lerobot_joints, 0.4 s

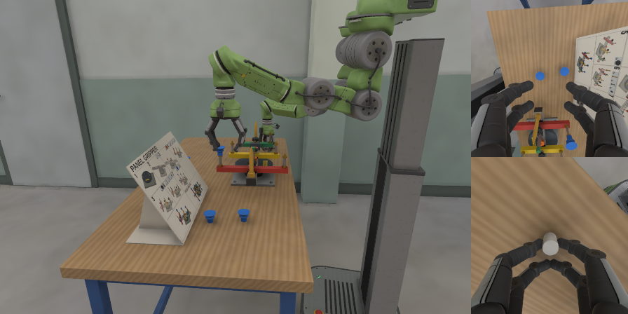R joints 28 3 45 43 145 110 -22, 488 -418 29, 0 0 -100, -74 67 0, 18, tips 18 -16 146, 18 19 147, -18 7 142, -18 -5 142. L joints 27 -1 94 23 114 156 -89, 490 399 296, 0 -1 -100, 100 7 0, 51, tips 18 33 147, 18 -33 147, -18 -34 146, -18 34 147. Torso joints 835. Base. Camera 228 1260 572, 25 -91 -33, -97 -25 -2
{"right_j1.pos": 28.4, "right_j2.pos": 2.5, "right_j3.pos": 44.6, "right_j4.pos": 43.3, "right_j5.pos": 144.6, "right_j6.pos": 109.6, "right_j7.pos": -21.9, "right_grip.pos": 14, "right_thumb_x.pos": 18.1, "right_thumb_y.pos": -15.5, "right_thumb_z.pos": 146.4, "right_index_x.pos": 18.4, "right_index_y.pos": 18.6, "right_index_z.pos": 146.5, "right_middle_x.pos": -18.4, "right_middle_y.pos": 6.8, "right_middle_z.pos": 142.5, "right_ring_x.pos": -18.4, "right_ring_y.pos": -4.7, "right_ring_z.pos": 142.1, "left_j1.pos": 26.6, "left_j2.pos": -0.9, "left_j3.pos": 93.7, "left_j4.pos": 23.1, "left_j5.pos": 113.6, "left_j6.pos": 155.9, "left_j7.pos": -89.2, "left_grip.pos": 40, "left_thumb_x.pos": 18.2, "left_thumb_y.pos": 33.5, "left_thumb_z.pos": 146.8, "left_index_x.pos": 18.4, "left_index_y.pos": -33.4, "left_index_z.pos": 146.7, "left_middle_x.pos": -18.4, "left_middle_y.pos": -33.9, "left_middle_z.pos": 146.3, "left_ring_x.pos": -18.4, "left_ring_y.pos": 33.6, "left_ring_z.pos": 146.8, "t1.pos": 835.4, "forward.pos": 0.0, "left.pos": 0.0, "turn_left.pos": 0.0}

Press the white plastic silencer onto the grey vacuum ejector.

{"right_j1.pos": 28.4, "right_j2.pos": 2.5, "right_j3.pos": 44.6, "right_j4.pos": 43.4, "right_j5.pos": 144.6, "right_j6.pos": 109.6, "right_j7.pos": -21.9, "right_grip.pos": 2, "right_thumb_x.pos": 18.1, "right_thumb_y.pos": -5.5, "right_thumb_z.pos": 143.4, "right_index_x.pos": 18.4, "right_index_y.pos": 3.6, "right_index_z.pos": 141.6, "right_middle_x.pos": -18.4, "right_middle_y.pos": 4.8, "right_middle_z.pos": 142.5, "right_ring_x.pos": -18.4, "right_ring_y.pos": -2.8, "right_ring_z.pos": 142.2, "left_j1.pos": 26.6, "left_j2.pos": -0.9, "left_j3.pos": 93.7, "left_j4.pos": 23.1, "left_j5.pos": 113.6, "left_j6.pos": 155.9, "left_j7.pos": -89.2, "left_grip.pos": 41, "left_thumb_x.pos": 18.2, "left_thumb_y.pos": 33.7, "left_thumb_z.pos": 146.8, "left_index_x.pos": 18.4, "left_index_y.pos": -33.8, "left_index_z.pos": 146.8, "left_middle_x.pos": -18.4, "left_middle_y.pos": -33.8, "left_middle_z.pos": 147.0, "left_ring_x.pos": -18.4, "left_ring_y.pos": 33.3, "left_ring_z.pos": 146.9, "t1.pos": 835.4, "forward.pos": -0.1, "left.pos": 0.0, "turn_left.pos": 0.0}
